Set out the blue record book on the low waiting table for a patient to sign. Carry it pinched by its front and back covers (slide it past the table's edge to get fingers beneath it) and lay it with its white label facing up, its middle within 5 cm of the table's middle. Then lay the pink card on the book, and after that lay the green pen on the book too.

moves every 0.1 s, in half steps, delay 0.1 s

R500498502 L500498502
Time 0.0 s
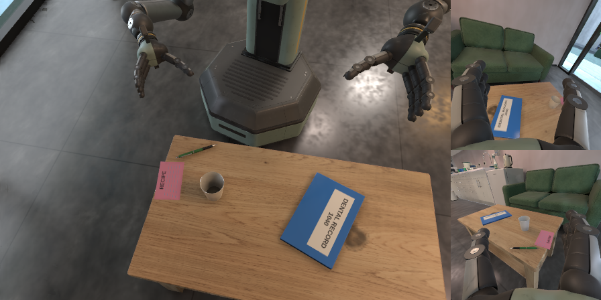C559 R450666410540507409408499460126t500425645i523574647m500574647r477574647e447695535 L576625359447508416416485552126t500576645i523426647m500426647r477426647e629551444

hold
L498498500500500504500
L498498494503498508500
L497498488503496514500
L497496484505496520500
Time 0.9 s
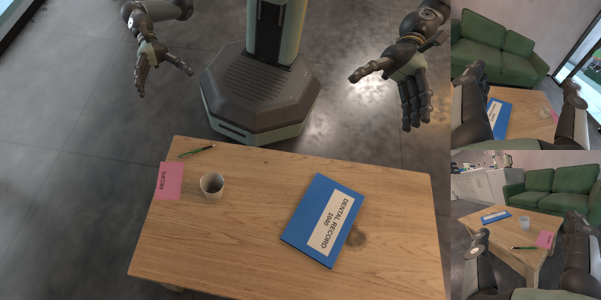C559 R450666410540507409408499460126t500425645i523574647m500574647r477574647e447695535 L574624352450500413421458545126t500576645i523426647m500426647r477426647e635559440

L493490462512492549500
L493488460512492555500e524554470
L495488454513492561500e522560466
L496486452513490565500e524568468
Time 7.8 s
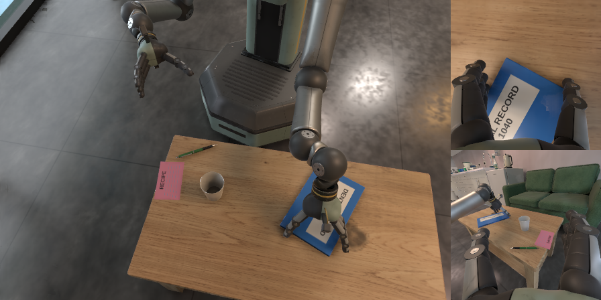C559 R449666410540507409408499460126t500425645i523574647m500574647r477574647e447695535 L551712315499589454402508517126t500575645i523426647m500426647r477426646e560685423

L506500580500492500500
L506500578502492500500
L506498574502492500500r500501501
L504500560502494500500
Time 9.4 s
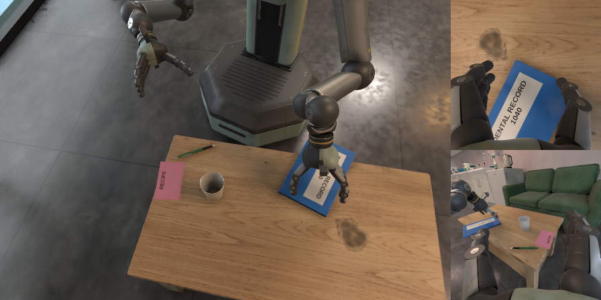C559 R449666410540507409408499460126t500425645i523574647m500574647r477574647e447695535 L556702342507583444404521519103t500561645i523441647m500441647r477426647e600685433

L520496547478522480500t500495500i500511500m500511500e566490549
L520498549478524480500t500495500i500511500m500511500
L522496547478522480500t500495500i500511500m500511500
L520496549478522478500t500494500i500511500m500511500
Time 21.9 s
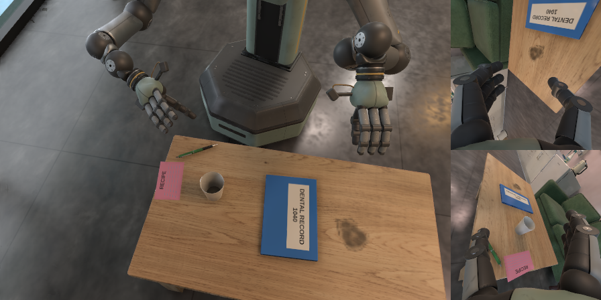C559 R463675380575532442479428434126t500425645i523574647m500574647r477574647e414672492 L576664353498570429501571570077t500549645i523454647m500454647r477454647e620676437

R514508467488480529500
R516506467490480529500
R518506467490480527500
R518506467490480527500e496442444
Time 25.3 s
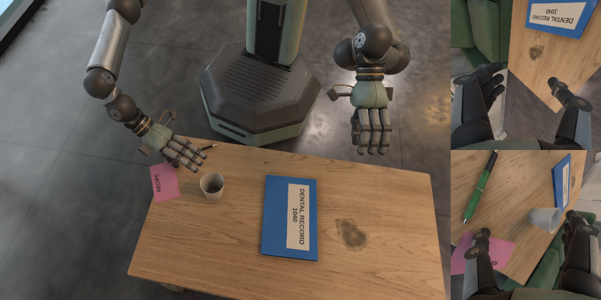C559 R463701362564568465559427465126t500425645i523574647m500574647r477574647e419642459 L576664353498570429501571570077t500549645i523454647m500454647r477454647e620676437

R498484504500502498500t500504499i500495500m500495500r500495500 L500484502
R498466504498504496500t500508500i500492500m500492500r500492500 L498470502e510480477
R485458509493508490500t500511500i500490500m500490500r500490500 L498454502e514470467
R463466517489514485500t500511500i500490500m500490500r500490500 L498446502e501478466
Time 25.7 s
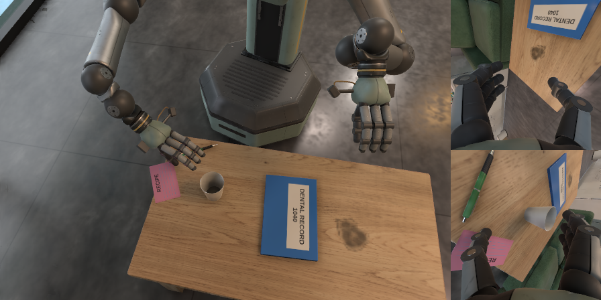C559 R462695362565566462555425465115t500432645i523565647m500565647r477565647e416643463 L576658353498570429501571570077t500549645i523454647m500454647r477454647e622672433

R442488522485520481500t500509500i500489500m500489500r500489500 L498450502e445532482
R434508527482520479500t500507500i500489500m500489500r500489500 L500470502e388578502
R430520529480522477500t500506500i500489500m500489500r500489500 L500488502e408562509
R430518527480522477500t500506500i500489500m500489500r500489500 Le464520505
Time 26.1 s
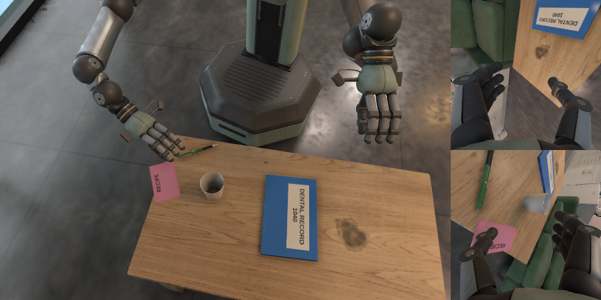C559 R448696367567550445538414467093t500442645i523552647m500552647r477552647e407655481 L575651353498570429501571570077t500549645i523454647m500454647r477454647e607682432

R428520529480522477500t500507500i500489500m500489500r500489500
R432520527482520477500t500508500i500489500m500489500r500489500
R438532527482520477500t500509500i500489500m500489500r500489500
R444546524482522479500t500510500i500489500m500489500r500489500
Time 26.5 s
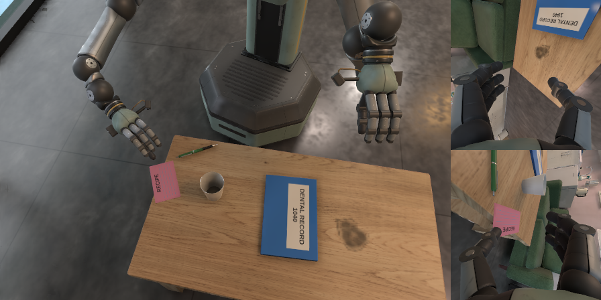C559 R433701372563531429518405475072t500449646i523539647m500539647r477539647e405665496 L575651353498570429501571570077t500549645i523454647m500454647r477454647e606682432

R463572517485520481500t500510500i500488500m500488500r500488500
R488584505487514485500t500510499i500488499m500488499r500488499
R515568485491510491500t500509499i500493499m500493499r500493499
R530534466496506496500t500510500i500494500m500494500r500494500
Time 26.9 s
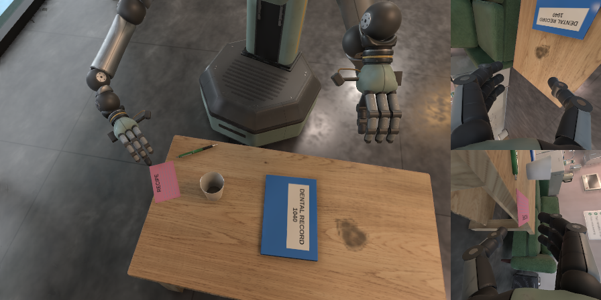C559 R429716373558517420505402483049t500460645i523526646m500526646r477526646e412672497 L575651353498570429501571570077t500549645i523454647m500454647r477454647e606682432

R531512464t500511500i500496500m500496500r500496500 L502498502
R526502470t500512500
R513498485t500502500i500499500m500499500r500499500
Rt500508498i500494499m500494499r500494499
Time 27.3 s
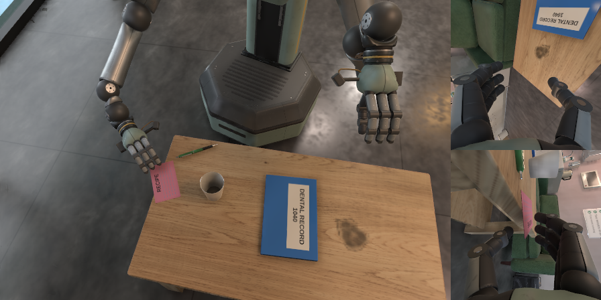C559 R435718367557516419505402483035t500470645i523523647m500523647r477523647e416673491 L576651353498570429501571570077t500549645i523454647m500454647r477454647e606682432

Rt500502500i500499500m500499500r500499500
R500498502t500505500
Rt500503500i500499500m500499500r500499500
Rt500513496i500494498m500494498r500494498
Rt500502500i500501500m500501500r500501500
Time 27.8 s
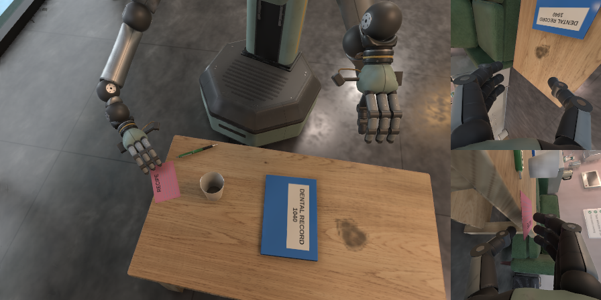C559 R435718367557517419505402483028t500475645i523520646m500520646r477520646e416673491 L576651353498570429501571570077t500549645i523454647m500454647r477454647e606682432

R500496502
hold
hold
R500498502
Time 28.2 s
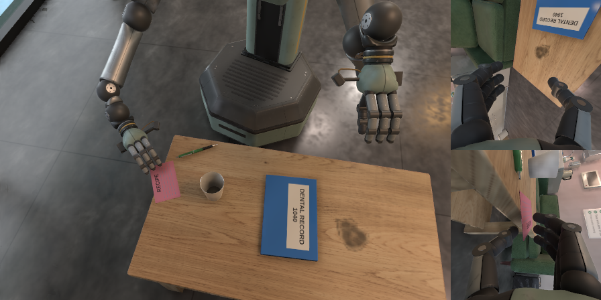C559 R435717367557517419505402483027t500477645i523521646m500521646r477521646e416673492 L576651353498570429501571570077t500549645i523454647m500454647r477454647e606682432

hold
R502498500t500503500i500497500m500497500r500497500
R504498498t500504500i500496500m500496500r500496500
R504498496t500504500i500496500m500496500r500496500
Rt500504500i500496500m500496500r500496500
Rt500504500i500496500m500496500r500496500
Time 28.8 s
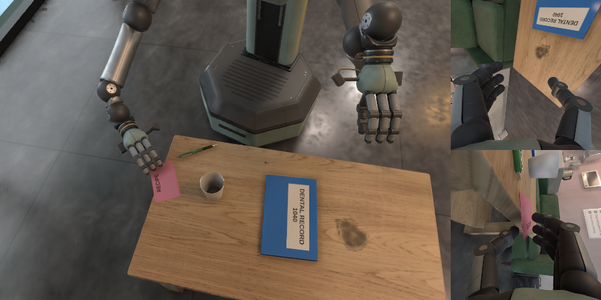C559 R435717366557517419505402483020t500480645i523518646m500518646r477518646e416673491 L576651353498570429501571570077t500549645i523454647m500454647r477454647e606682432

R502498502t500504500i500496500m500496500r500496500
Rt500504500i500496500m500496500r500496500
Rt500504500i500496500m500496500r500496500
Rt500504500i500496500m500496500r500496500
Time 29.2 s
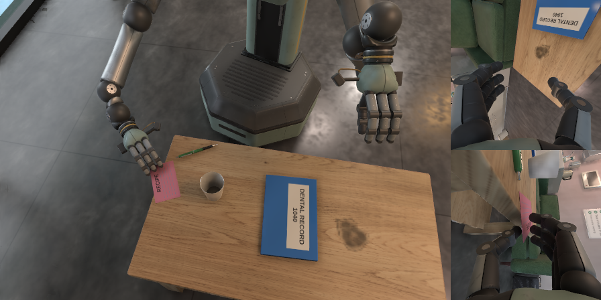C559 R435718366557517419505402483010t500485645i523513646m500513646r477513646e416673491 L576651353498570429501571570077t500549645i523454647m500454647r477454647e606682432

Rt500504500i500496500m500496500r500496500
Rt500504500i500496500m500496500r500496500
Rt500504500i500496500m500496500r500496500
Rt500504500i500495500m500495500r500495500
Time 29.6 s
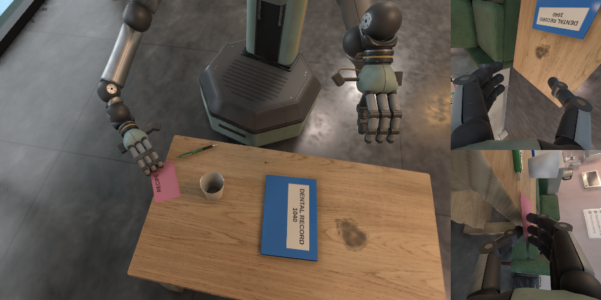C559 R435718366557517419505402483002t500489645i523509646m500509646r477509646e416673491 L576651353498570429501571570077t500549645i523454647m500454647r477454647e606682432

Rt500504500
Rt500502499i500500499m500499499r500500499
R500486502t500505497i500499499m500498498r500499499
R500468502498500498500t500508495i500498498m500496497r500498498
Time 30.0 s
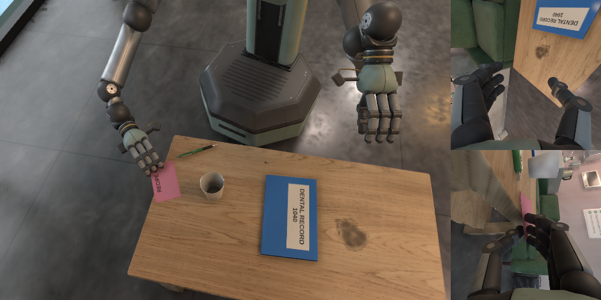C559 R435716366557517419505402483000t500491645i523507646m500508647r477506646e416673492 L576651353498570429501571570077t500549645i523454647m500454647r477454647e606682432

R498446502t500507497i500497499
R500428502496500498500i500497499m500494498r500497499
R500414502494500496500
R500412502496500496500
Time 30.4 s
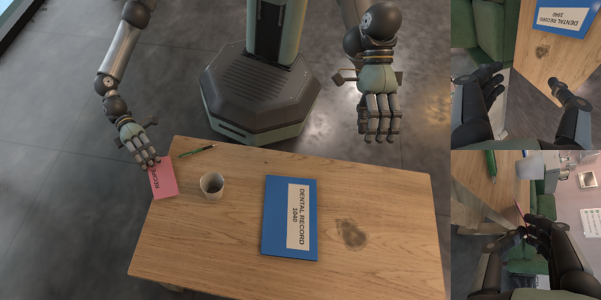C559 R435705366557514419503401485000t500492644i523505646m500508646r477505645e414673496 L576651353498570429501571570077t500549645i523454647m500454647r477454647e606682432

R500410502496500496500
R500412502496500496500
R502410502494500496500
R506412502
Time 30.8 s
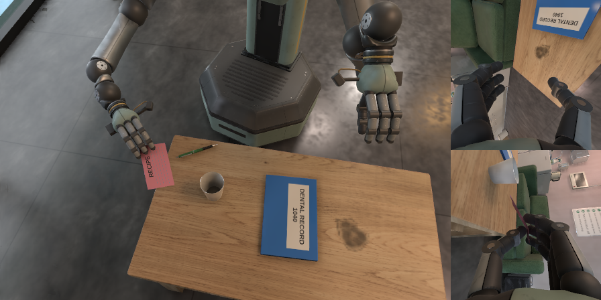C559 R435685366557510418501401488000t500492644i523505645m500508647r477505646e411672499 L576651353498570429501571570077t500549645i523454647m500454647r477454647e606682432

R522418498498502498500
R548428494500504498500
R575450490504508498500
R593472487508510497500e531522490
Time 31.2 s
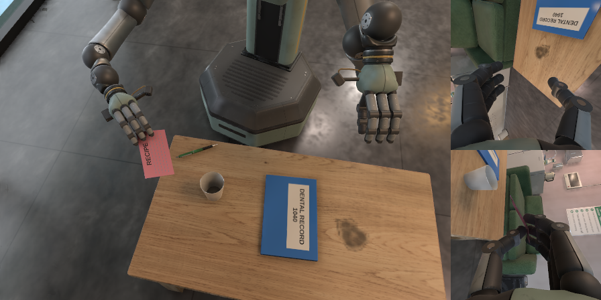C559 R442669365555509417499401489000t500492644i523505645m500508647r477505646e413674499 L575651353498570429501571570077t500549645i523454647m500454647r477454647e606682432

R601490486510512499500
R605494486512512501500
R607496486512512499500i500499500m500493497
R605494486510514499500
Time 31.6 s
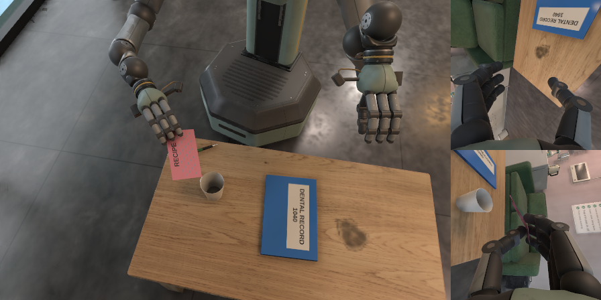C559 R465667361548516414498402481000t500492644i523505646m500508647r477505646e423679494 L576651353498570429501571570077t500549645i523454647m500454647r477454647e606682432

R603496486510514501500
R605494486512512501500
R605494486512512499500
R605494486512512499500
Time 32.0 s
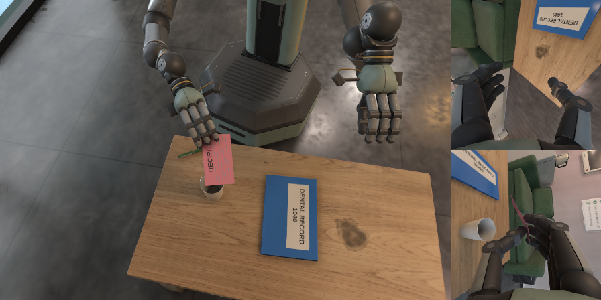C559 R487666358540524411496404472000t500492644i523505646m500508646r477505646e436682486 L576651353498570429501571570077t500549645i523454647m500454647r477454647e606682432

R605496486512512501500
R603496484512512501500
R605496486510512501500e563486451
R601498486510512501500e556478450
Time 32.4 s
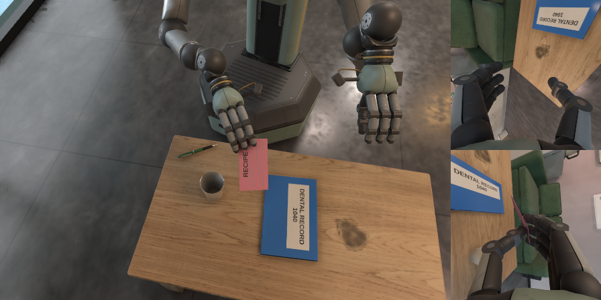C559 R510666354532532411493407464000t500492644i523505646m500508646r477505646e451681476 L576651353498570429501571570077t500549645i523454647m500454647r477454647e606682432

R587510489510512499500e551478456
R560532494508508499500
R532548496504506500500
R510548499
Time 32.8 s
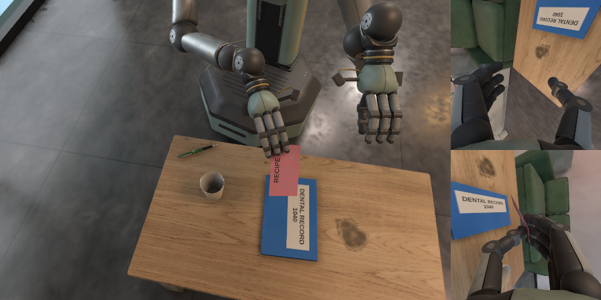C559 R527671352525538411491409459000t500492644i523505646m500508646r477505646e459679471 L576651353498570429501571570077t500549645i523454647m500454647r477454647e606682432

R502546502
R498546502500500500500
R500546502502502500500
R500546502
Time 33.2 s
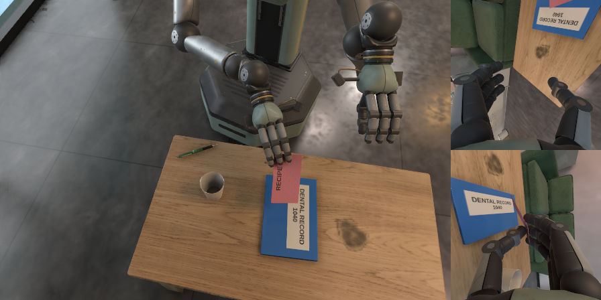C559 R527682351524538411490410458000t500492644i523505646m500508646r477505646e459680473 L576651353498570429501571570077t500549645i523454647m500454647r477454647e606682432

R500546502
R498546502
R500546502500502500500e500502504
R500546502
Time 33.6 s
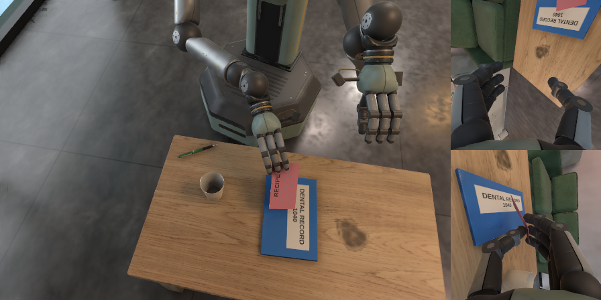C559 R527692352523539411490410458000t500492644i523505646m500508646r477505646e460682475 L576651353498570429501571570077t500549645i523454647m500454647r477454647e606682432

R498544500
R500538502502500500500
R500524502
R500510502
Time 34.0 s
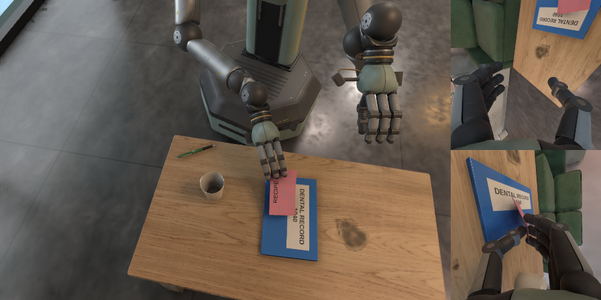C559 R527701352522540411490410457000t500492644i523505646m500508646r477505646e460683476 L576651353498570429501571570077t500549645i523454647m500454647r477454647e606682432

hold
Rm500492497
hold
Re489490489
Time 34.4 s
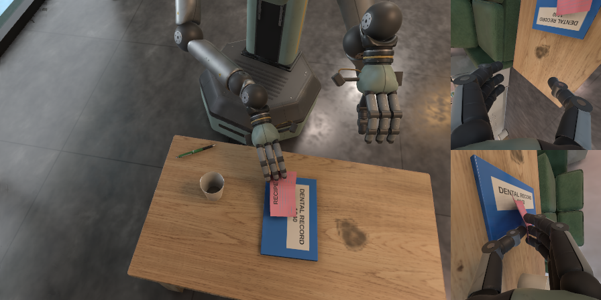C559 R527702352522540411490410457000t500492644i523505646m500508646r477505646e460683476 L576651353498570429501571570077t500549645i523454647m500454647r477454647e606682432

Re468476472
R500498500e457464461
Re457456457
R500498502e461452457
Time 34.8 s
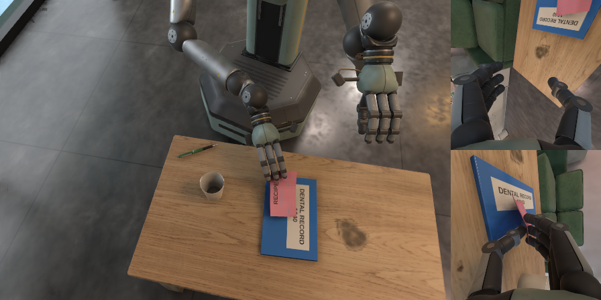C559 R527702351522539411489410458000t500492644i523505646m500508646r477505646e453676469 L576651353498570429501571570077t500549645i523454647m500454647r477454647e606682432

Re463448457
Re471446458
R502498502e475442458
Re481440457
